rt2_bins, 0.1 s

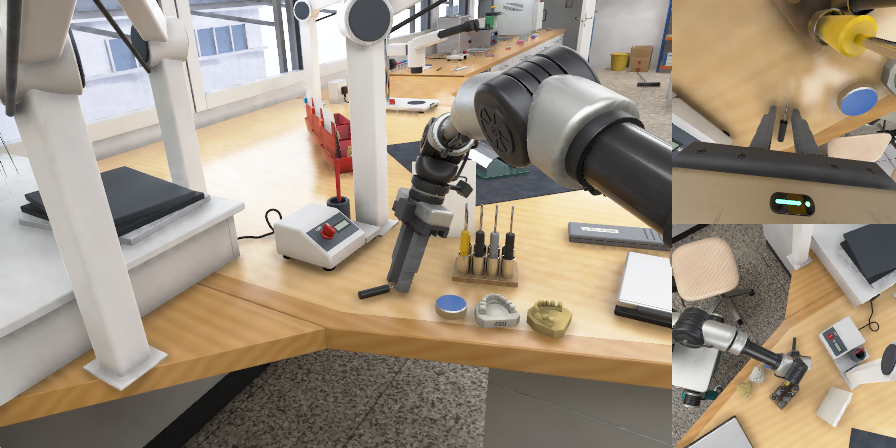R 681 88 16, -5 34 -94, -99 -13 0, 29. Camera -86 342 510, 89 -16 -42, -21 -98 -7

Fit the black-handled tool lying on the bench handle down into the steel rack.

0 128 128 128 128 128 128 208
